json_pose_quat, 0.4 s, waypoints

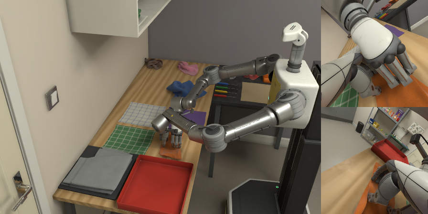R 617 94 16, 0 1 -100, -4 100 1, 38, tips 14 24 134, 25 77 135, 6 78 135, -11 78 132. L 697 96 17, 0 -1 -100, -4 100 -1, 38, tips 14 -23 134, 25 -78 135, 6 -78 135, -11 -79 132. Base. Camera 493 1594 1195, 13 -84 -53, -99 -15 0
{"right": {"position": [0.617, 0.094, 0.016], "rotation": [0.001, 0.020, -1.000, -0.006], "gripper": 0.038, "thumb": [0.014, 0.024, 0.134], "index": [0.025, 0.077, 0.135], "middle": [0.006, 0.078, 0.135], "ring": [-0.011, 0.078, 0.132]}, "left": {"position": [0.697, 0.096, 0.017], "rotation": [0.000, 0.020, -1.000, 0.004], "gripper": 0.038, "thumb": [0.014, -0.023, 0.134], "index": [0.025, -0.078, 0.135], "middle": [0.006, -0.078, 0.135], "ring": [-0.011, -0.079, 0.132]}, "base": [0.000, 0.000, 0.000]}

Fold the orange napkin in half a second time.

{"right": {"position": [0.617, 0.094, 0.013], "rotation": [0.002, 0.020, -1.000, -0.006], "gripper": 0.028, "thumb": [0.015, 0.028, 0.134], "index": [0.025, 0.074, 0.135], "middle": [0.006, 0.073, 0.135], "ring": [-0.011, 0.071, 0.132]}, "left": {"position": [0.696, 0.096, 0.014], "rotation": [0.002, 0.020, -1.000, 0.005], "gripper": 0.027, "thumb": [0.015, -0.029, 0.134], "index": [0.025, -0.073, 0.135], "middle": [0.006, -0.073, 0.135], "ring": [-0.011, -0.072, 0.132]}}
